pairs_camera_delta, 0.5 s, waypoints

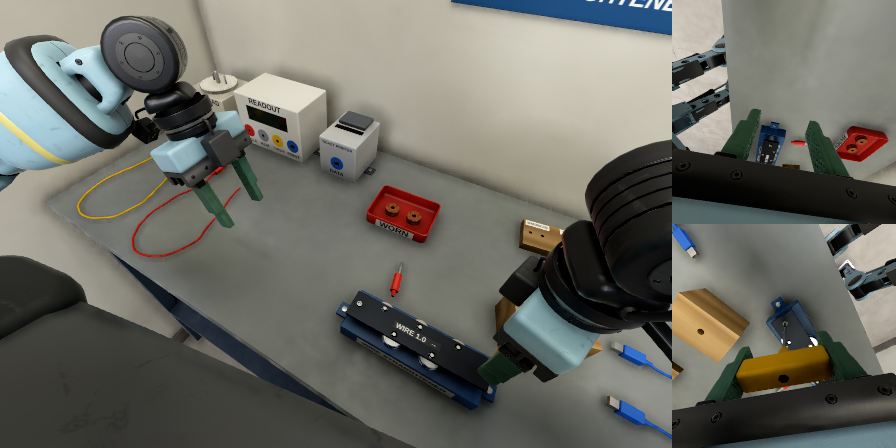R 194 133 330, 1 64 76, -78 49 -40, 75. L -143 -27 452, 28 75 60, 51 -65 56, 54. Base. Camera 484, 0 -65 -76

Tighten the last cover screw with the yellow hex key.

R: position x=+0 y=+1 z=+2 rotation rx=+0.0 ry=+16.1 rz=+19.0 grip=-11 | L: position x=+0 y=+0 z=+0 rotation rx=+0.0 ry=-0.1 rz=+0.0 | base forward=+0 left=+0 turn_left=+0.0
